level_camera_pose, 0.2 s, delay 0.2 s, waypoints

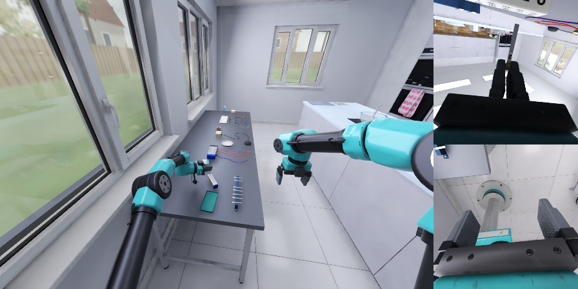R 317 449 497, 0 100 0, 100 0 -6, 94. L -46 639 834, 88 25 39, -41 0 91, 7. Camera 1528, 0 48 88, 100 0 0
R579612374500600500600500494094 L488660458588525539459500591007

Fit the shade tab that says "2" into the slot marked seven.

L488660459588525539459500591000
